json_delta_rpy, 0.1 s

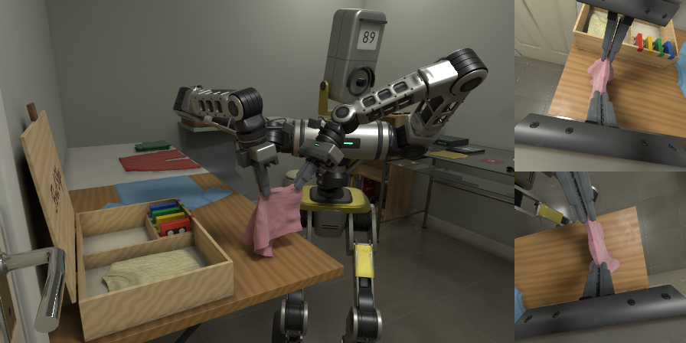R 406 -198 166, -14 20 -97, 81 58 0, 2. L 352 -122 167, 39 -54 -74, -81 -58 -1, 2. Base. Camera 1157 -111 423, -95 -13 -27, -14 99 1

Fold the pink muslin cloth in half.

{"right": {"position": {"x": 2.8, "y": 0.2, "z": 4.0}, "grip": 0.04}, "left": {"position": {"x": 3.9, "y": 0.8, "z": 4.4}, "grip": 0.00}}
